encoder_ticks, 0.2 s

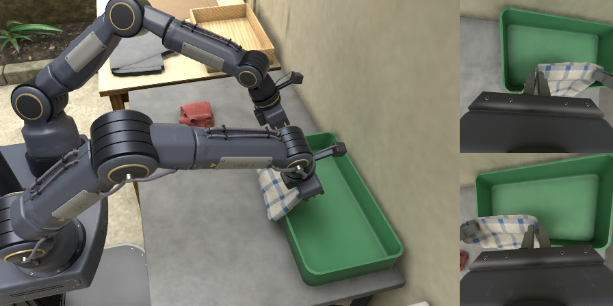R joints -5 45 -5 67 -5 45 -3, 678 -180 979, 40 21 -89, 10 -98 -19, 10. L joints -17 56 9 59 -30 48 31, 676 -12 982, 40 -20 -89, -8 -98 19, 6. Torso joints 505. Base. Camera 356 -705 1714, 16 67 -73, 97 -23 0
1995,2556,1991,2814,1996,2555,2014,10,1859,2681,2154,2725,1704,2598,2401,6,505,0,0,2048

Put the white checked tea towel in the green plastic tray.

2021,2637,1999,2767,2000,2510,1996,5,1883,2760,2148,2672,1700,2557,2377,5,505,0,0,2048
